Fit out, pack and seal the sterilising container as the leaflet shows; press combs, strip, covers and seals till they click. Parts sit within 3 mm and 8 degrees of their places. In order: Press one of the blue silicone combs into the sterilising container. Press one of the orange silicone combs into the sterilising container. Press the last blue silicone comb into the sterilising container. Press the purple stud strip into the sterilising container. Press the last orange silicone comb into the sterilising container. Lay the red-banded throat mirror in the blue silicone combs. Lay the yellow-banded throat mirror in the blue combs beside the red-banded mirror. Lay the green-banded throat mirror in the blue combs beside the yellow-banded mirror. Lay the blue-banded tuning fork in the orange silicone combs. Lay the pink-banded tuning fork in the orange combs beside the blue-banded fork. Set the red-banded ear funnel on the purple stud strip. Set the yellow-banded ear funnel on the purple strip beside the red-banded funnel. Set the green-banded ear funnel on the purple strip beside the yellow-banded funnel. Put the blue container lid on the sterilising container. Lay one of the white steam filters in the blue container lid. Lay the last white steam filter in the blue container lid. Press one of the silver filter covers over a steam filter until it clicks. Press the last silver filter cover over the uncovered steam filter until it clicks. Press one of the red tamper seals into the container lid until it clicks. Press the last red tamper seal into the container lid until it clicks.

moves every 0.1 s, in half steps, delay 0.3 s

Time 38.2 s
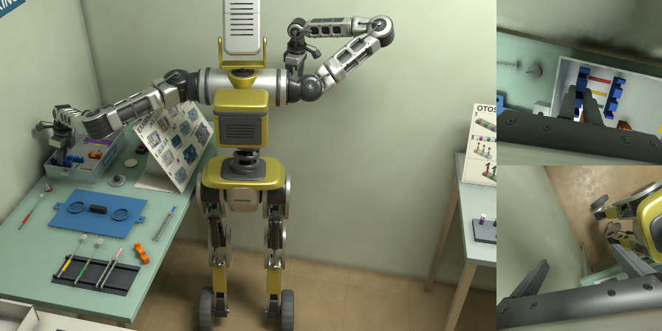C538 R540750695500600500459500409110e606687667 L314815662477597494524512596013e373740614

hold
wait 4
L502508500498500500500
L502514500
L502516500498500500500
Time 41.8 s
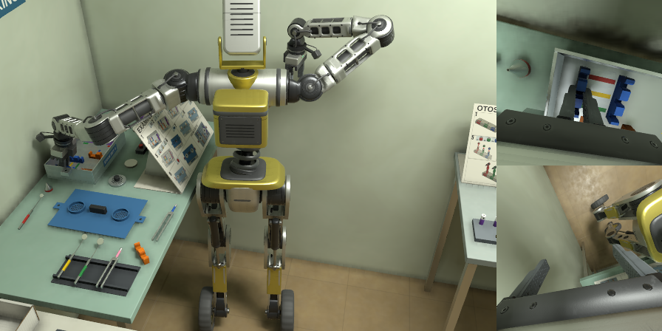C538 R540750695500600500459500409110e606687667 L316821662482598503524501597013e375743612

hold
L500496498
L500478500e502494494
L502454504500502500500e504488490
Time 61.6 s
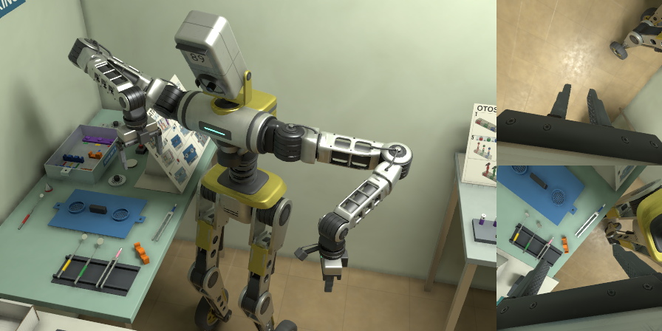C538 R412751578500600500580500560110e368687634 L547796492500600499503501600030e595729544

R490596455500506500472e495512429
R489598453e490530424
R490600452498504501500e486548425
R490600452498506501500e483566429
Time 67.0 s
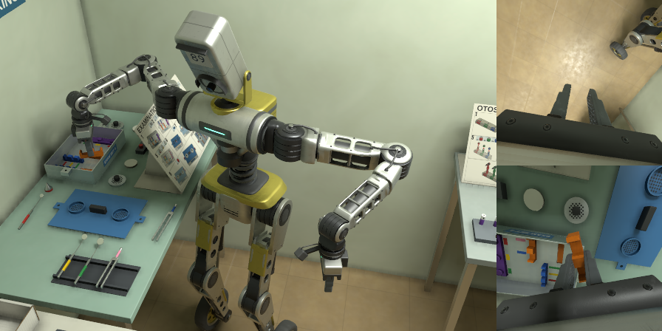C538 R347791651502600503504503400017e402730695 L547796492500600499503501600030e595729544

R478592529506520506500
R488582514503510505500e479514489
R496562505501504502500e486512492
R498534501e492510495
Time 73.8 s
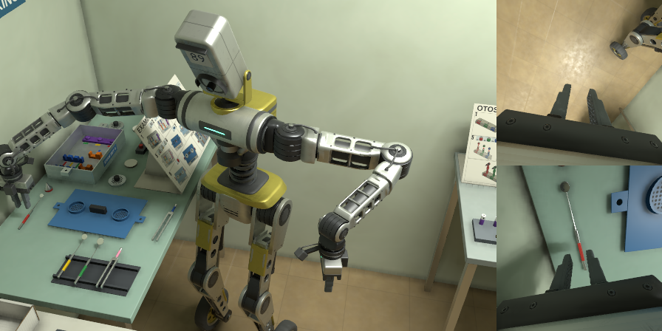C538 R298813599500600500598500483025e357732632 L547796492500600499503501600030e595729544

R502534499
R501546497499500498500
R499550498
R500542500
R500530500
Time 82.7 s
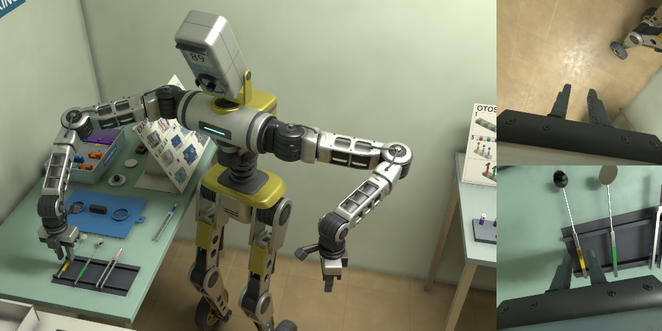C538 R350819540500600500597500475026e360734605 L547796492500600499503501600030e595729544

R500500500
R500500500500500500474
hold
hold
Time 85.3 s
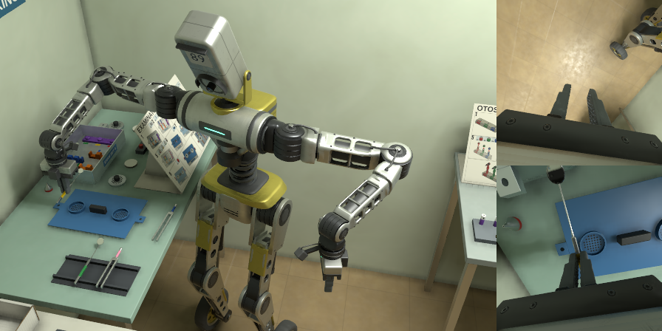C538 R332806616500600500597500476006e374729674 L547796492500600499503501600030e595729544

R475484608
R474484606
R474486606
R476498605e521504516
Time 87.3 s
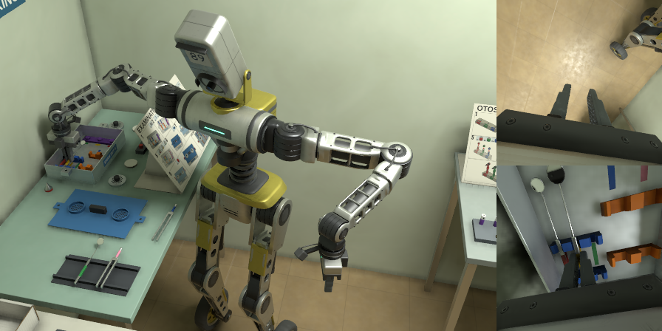C538 R318819673500600500597500476006e383734683 L546796492500600499503501600030e595728544

hold
R500500500500500500510
R500500500500500500508
hold
hold
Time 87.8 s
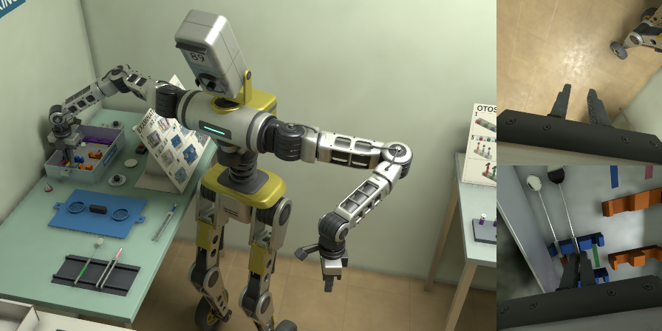C538 R318820673500600500597500476006e383734683 L547796492500600499503501600030e595728544

R502488499
R502464496
R508444482e516492516
R515434451502500499500e522492517
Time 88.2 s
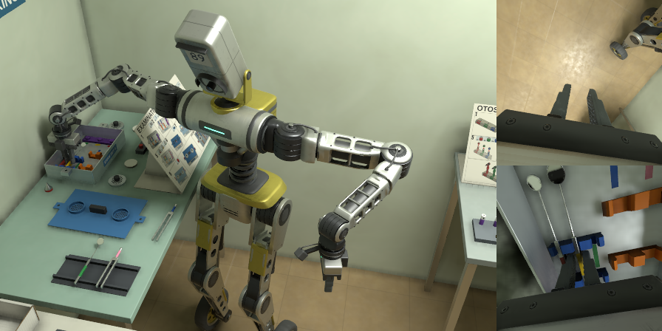C538 R318820673500600500597500476014e383734683 L547796492500600499503501600030e595728544

R524444423504500500512
R531466403504500500500
R535488394503500498500
R534500389503500498500e473500479
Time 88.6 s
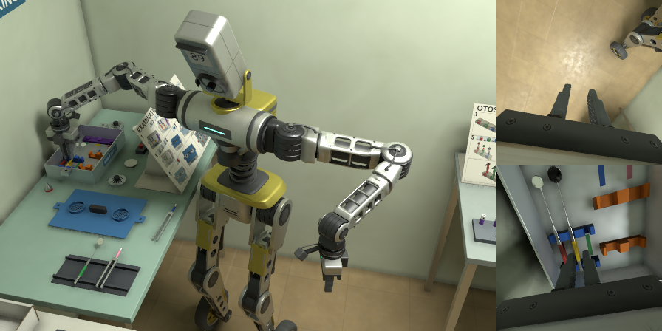C538 R321808666500600501597500476016e387732686 L547796492500600499503501600030e595729544

R534502389503500498500
R534502389503500498500
R537502390
R537502390502500499500
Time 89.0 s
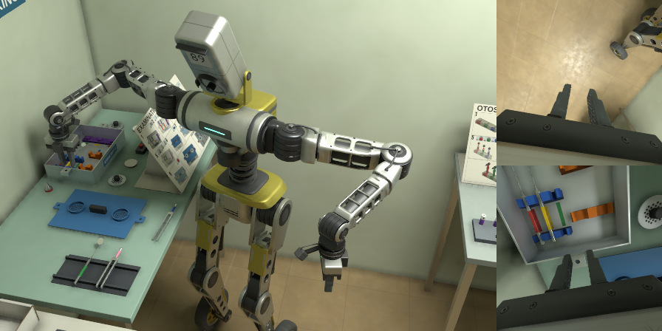C538 R328806643500600504597501476026e382731682 L547796492500600499503501600030e595729544

R535502391503502498500
R534502389503502498500
R534502389504500500500
R535502391
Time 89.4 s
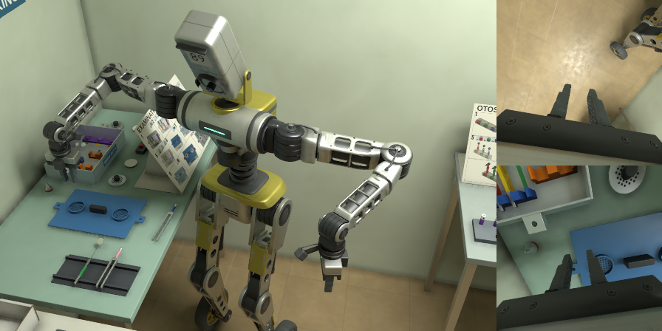C538 R336806620501600506597500476026e372729672 L547796492500600499503501600030e595729544

R535502391502500499500
R535502391503500498500
R534502389503500498500e466492392
R534502389503500498500e476492389
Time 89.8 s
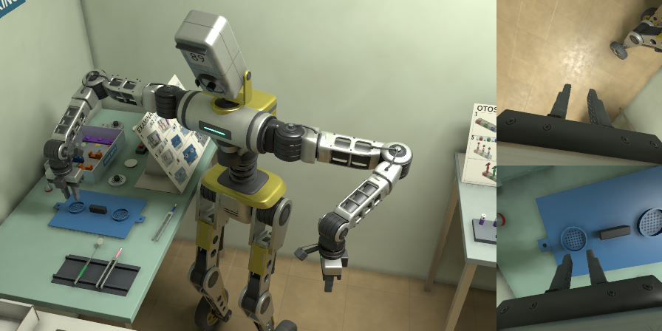C538 R343807596502600509597501476026e362728654 L547796492500600499503501600030e595729544

R534500389e487496387
R535502391503500501500
R535502391503500501500
R535502391503500498500
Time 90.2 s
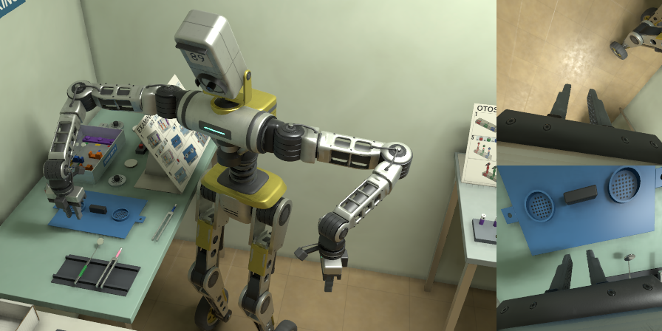C538 R351807573503599513597500476026e356727630 L547797492500600499503501600030e595729544

R535502394503500498500
R534502396
R530504413503500501500
R521504437
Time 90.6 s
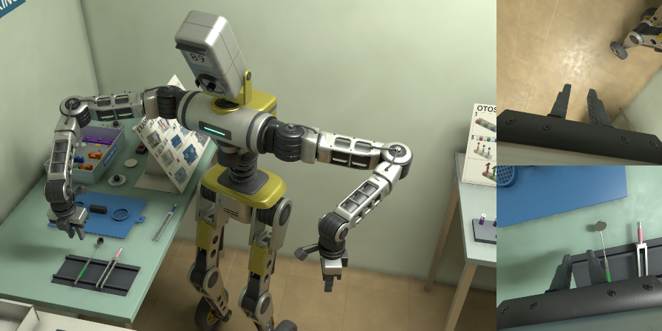C538 R358808550504599515597500475026e359729606 L547796492500600499503501600030e595729544

R513504462
R503502485500500500500
hold
hold
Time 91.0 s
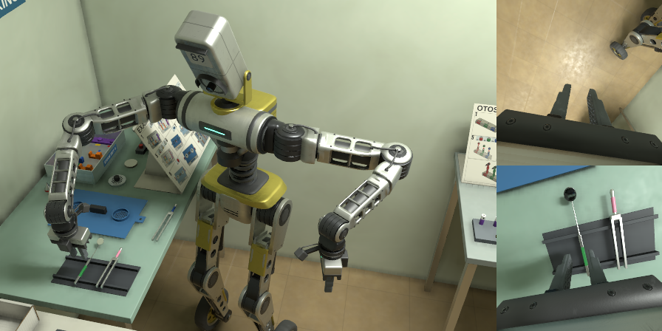C538 R364808533504598517597500475026e365731591 L547796492500600499503501600030e595729544

hold
R499516503
R501534506
R501548509
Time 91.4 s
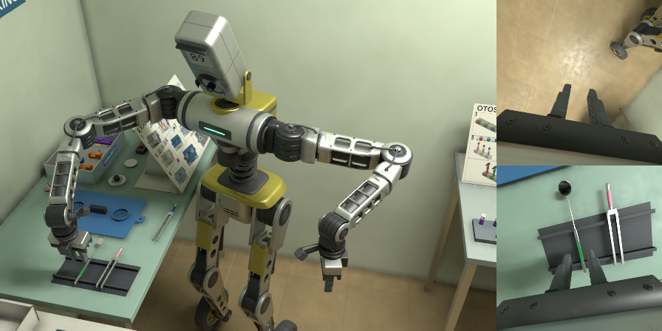C538 R364809532504598517597500475026e365731591 L547796492500600499503501600030e595729544

R501550509
R502542508
R502528503497500499500
R501514502
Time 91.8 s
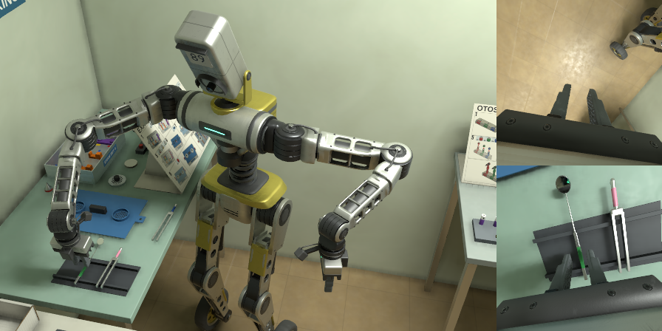C538 R364817534504598517597500475026e366736591 L547796492500600499503501600030e595729544

hold
hold
R500500500500500500474
hold
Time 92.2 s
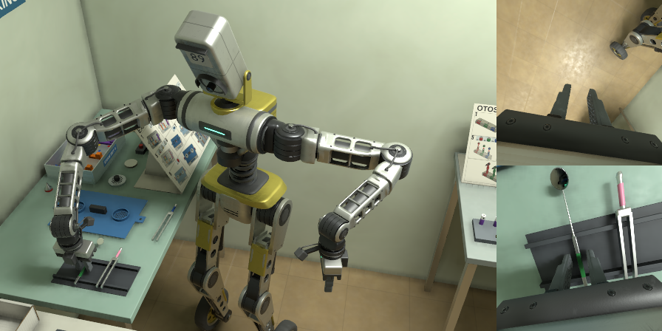C538 R364821534504599516597500475026e366738591 L547796492500600499503501600030e595729544

hold
hold
hold
hold
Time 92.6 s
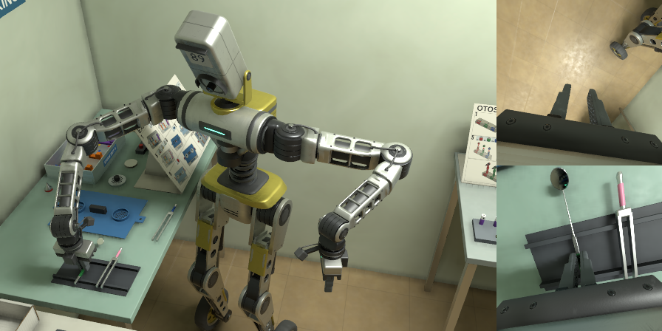C538 R364821534504599516597500475006e366738591 L547796492500600499503501600030e595729544

R495484512
R491470528
R482468560e470466555
R474478590e465468586
R470482606502500499500
R470484611
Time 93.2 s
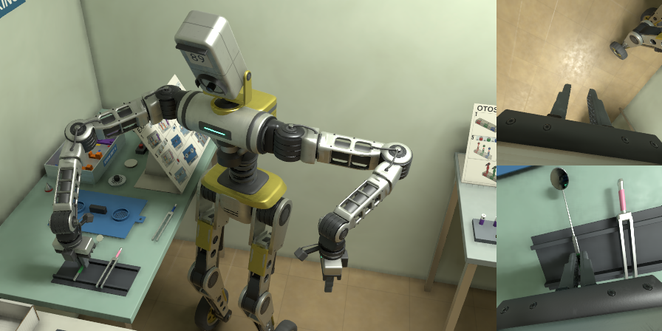C538 R363817538504599516597500475006e362733598 L547796492500600500503500600030e595729544

R470484611
R469484609
R469484609
R469484609
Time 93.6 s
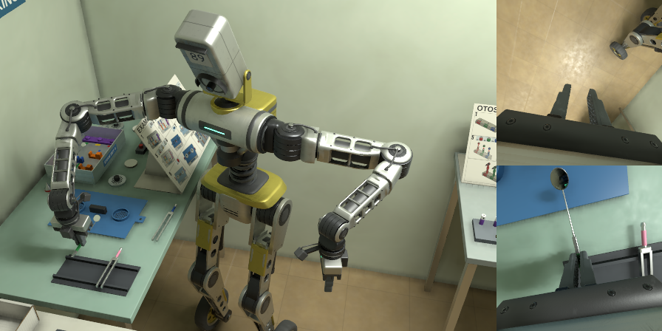C538 R357813561504599516597500476006e357729620 L547796492500600500503500600030e595729544

R470484611
R469484609
R469484609
R469484609
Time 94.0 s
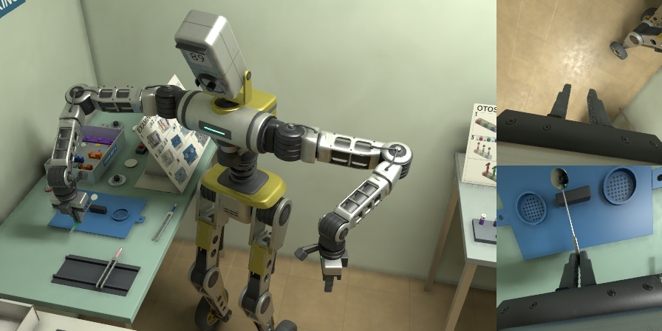C538 R350810584504599516597500476006e358728644 L547796492500600500503500600030e595729544

R469484609
R469484609e551508582
R469484609e554514575
R469486609
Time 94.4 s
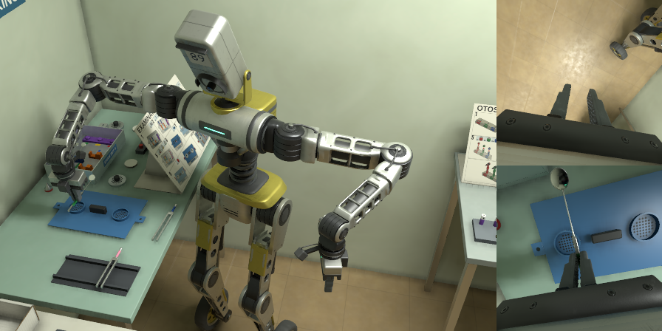C538 R344807607504599517597500476006e367728664 L547796492500600500503500600030e595729544

R471484608
R470484611
R469484609e549508543
R469486609
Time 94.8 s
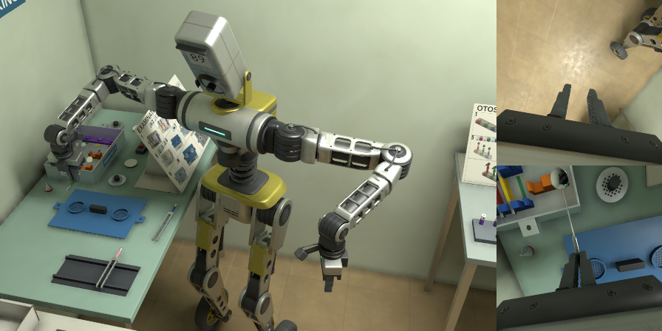C538 R337803630504599516597500476006e378730678 L547796492500600499503501600030e595729544

R469496609
R470508606
R474534590e515506510
R480558565e499512498
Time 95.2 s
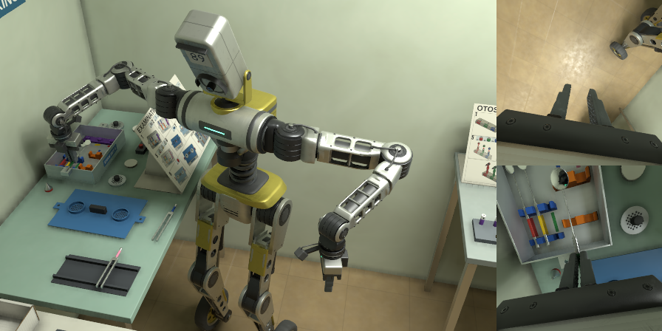C538 R331800654505599516597500475006e387731686 L547796492500600499503501600030e595729544

R489562537
R495548512
R498526501
hold
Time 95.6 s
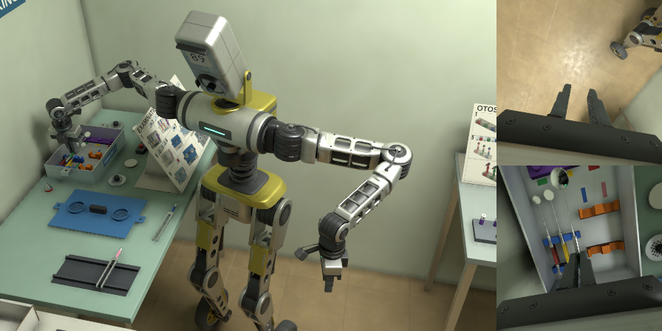C538 R326809671505598517597500475006e387733686 L547796492500600499503501600030e595729544

hold
hold
R500512500
R500524500499500503500
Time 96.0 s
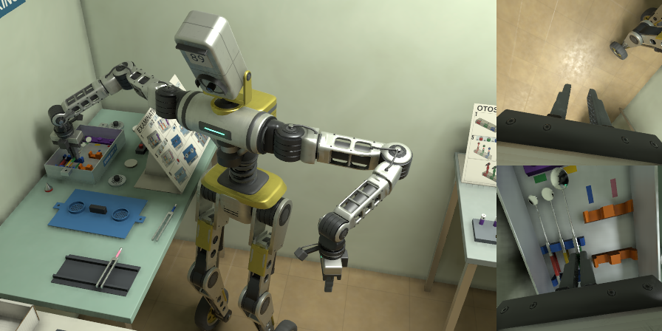C538 R325814672504598517597500476006e386733686 L547796492500600499503501600030e595729544

R500526500
R500520500
R500516500
R500514500
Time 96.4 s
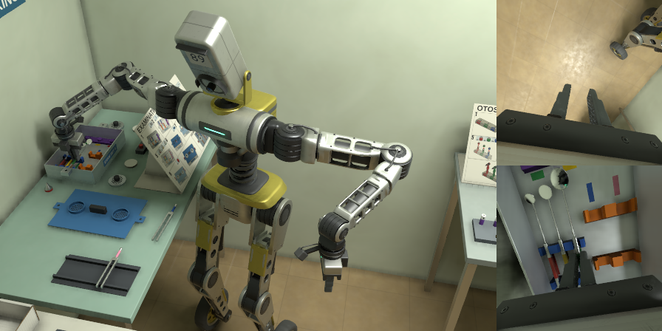C538 R326817672503599517597501476006e386733685 L547796492500600499503501600030e595729544

R500510500
hold
hold
hold
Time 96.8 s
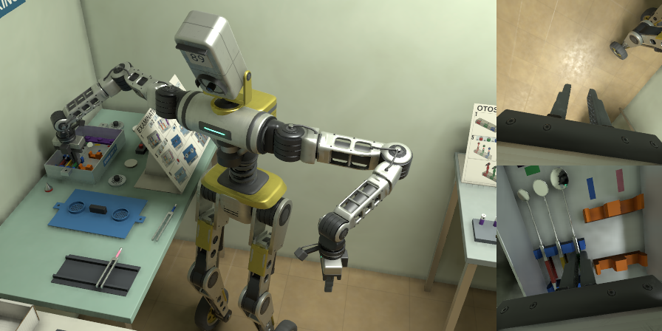C538 R325820672503599517597501476006e384733684 L547796492500600499503501600030e595729544

R500502500499500498510
R500502500499500498508
R500502500500500500500
hold
hold
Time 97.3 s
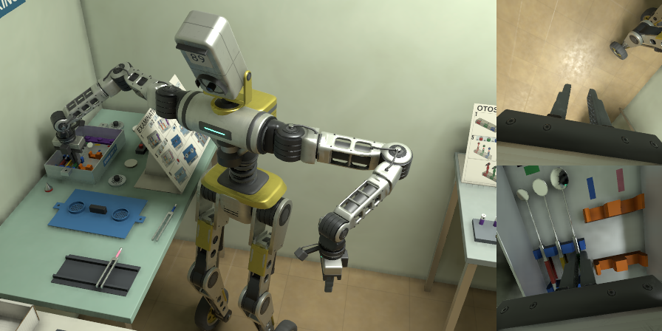C538 R325820672504599516597500476006e384733684 L547796492500600500503500600030e595729544

hold
hold
hold
R501486497e505504504
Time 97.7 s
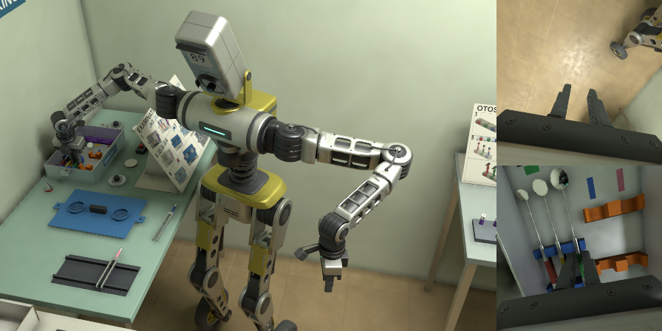C538 R326821672503599516597501476014e384733684 L547796492500600499503501600030e595729544

R501464497e513502511
R512442488e526498520
R531426474502500499500
R550432454503500498526
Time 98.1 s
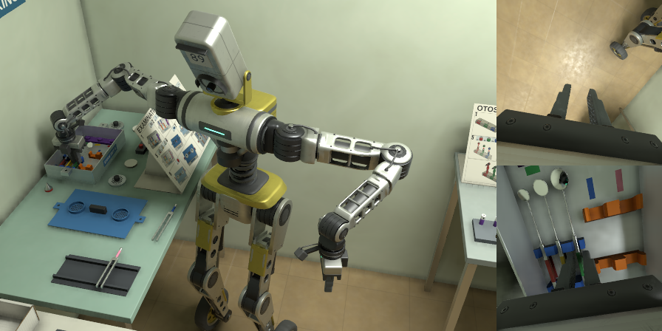C538 R325817671503599516597501476014e386733685 L546796492500600499503501600030e595729544

R567456437503502498500e526492517
R577482426505502497500e519498512
R581498422505502497500e504498502
R583506421505502497500e494496497
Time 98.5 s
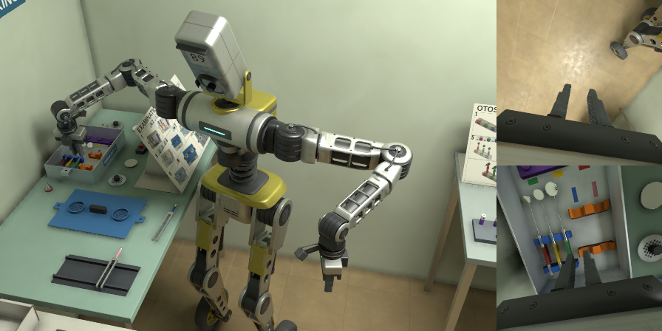C538 R335804662504598518597501475040e392731690 L547796492500600499503501600030e595729544

R583508421503502498500e485498490
R583510421503502498500e477502485
R583510421502502496500e464500475
R580508420502502496500e455500466
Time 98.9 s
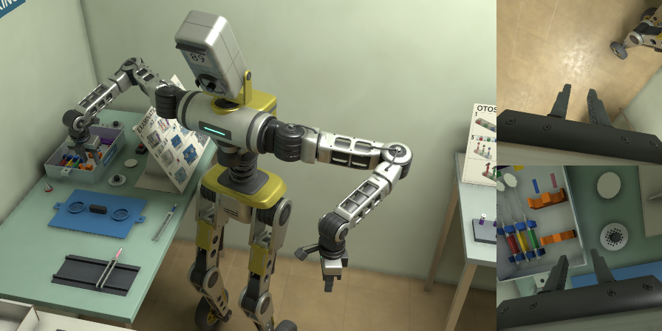C538 R352804646505598522597501474040e392731689 L547796492500600499503501600030e595729544

R581508422503502498500
R580508420503502498500
R583510421505502497500
R581508422
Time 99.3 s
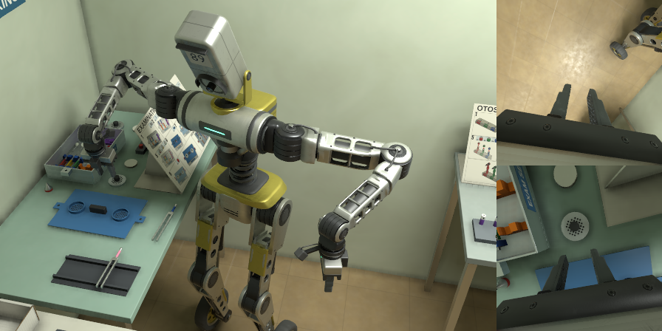C538 R370806629506597524596501473040e382731683 L547796492500600499503501600030e595729544

R581508422503502498500
R581508422503504498500
R581508422503504498500
R581508422502502496500e460502349
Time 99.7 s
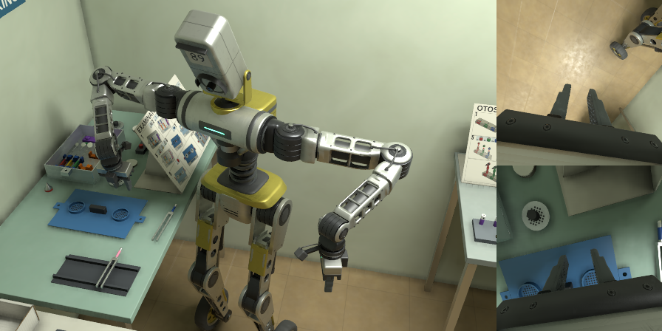C538 R387808612508596527596500472040e366729662 L547796492500600499503501600030e595729544

R580508420503502498500e475500340
R579508421503502498500
R576508425503502498500
R566510438
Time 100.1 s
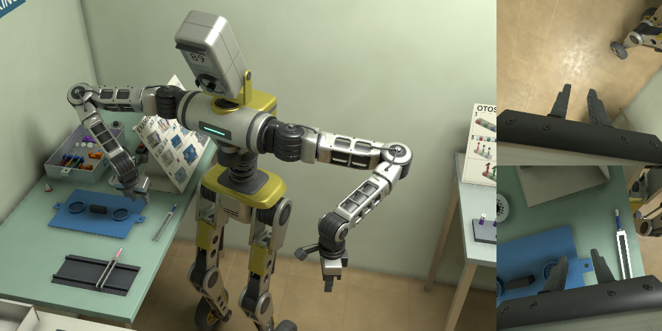C538 R404810596509595531596500471040e356729630 L546796492500600499503501600030e595729544

R546514456501502497500
R525512476
R510506489
hold
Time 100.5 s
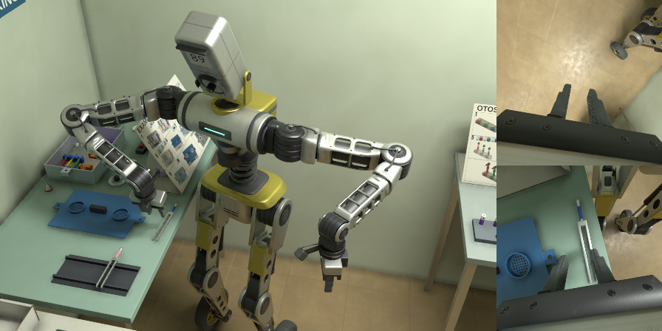C538 R418812583510594533595500470040e359733606 L547796492500600499503501600030e595729544

hold
hold
R500516507
R502532515501500502500
R504544519
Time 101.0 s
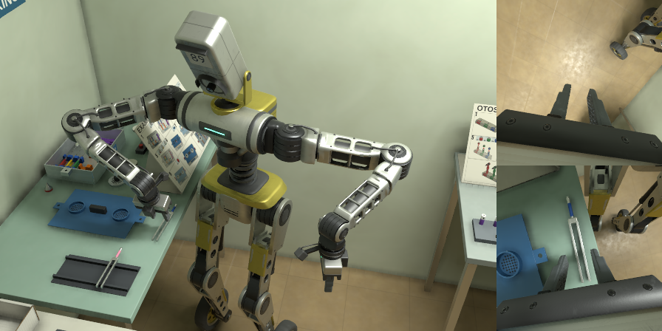C538 R419813582511594532595499469040e360734604 L547796492500600499503501600030e595729544

R506546518
R504540514
R503528510
R502514503
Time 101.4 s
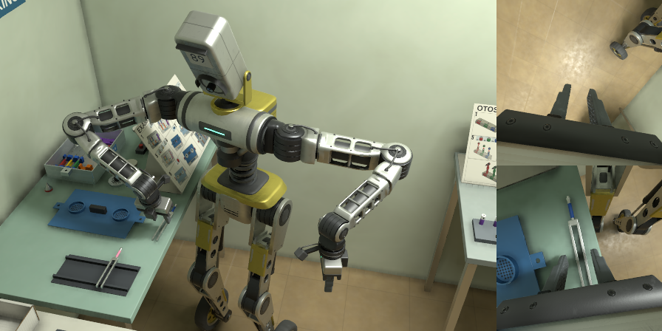C538 R420820585511594533595500470040e361739604 L547796492500600499503501600030e595729544

hold
hold
R498500501500500500460
hold
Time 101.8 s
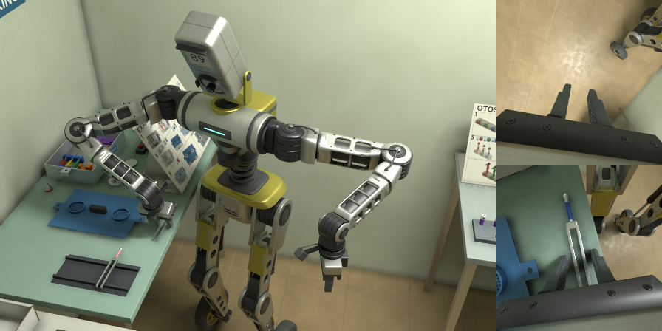C538 R421825586511594533595500470040e361741604 L547796492500600499503501600030e595729544

hold
hold
hold
hold
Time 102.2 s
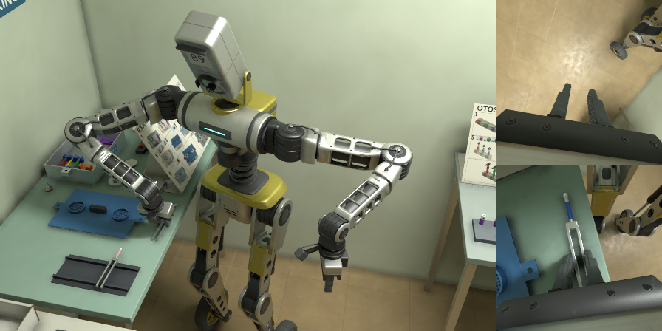C538 R420825586511594533595500470020e361741604 L547796492500600499503501600030e595729544

R490482506
R477466516501500502500e487470529
R450460534502500503500e480460561
R425466549503500505500e477458595
R411470562
R411472569502502503500e498478643
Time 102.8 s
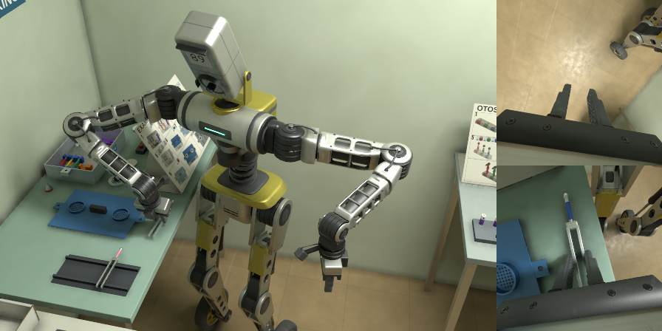C538 R415819590509594533595501470020e358736611 L547796492500600500503500600030e595729544

R414474574504500502500e514488645
R415478576
R417480579
R419482583501498502500
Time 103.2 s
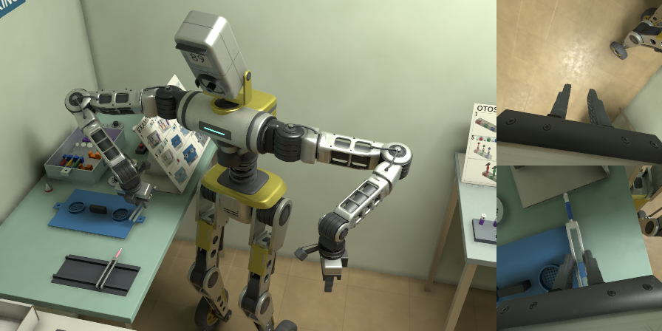C538 R396813604508594534595504469020e358730640 L547796492500600500503500600030e595729544

R420484585
R421486586501496502500
R424488587
R426490588e568502571
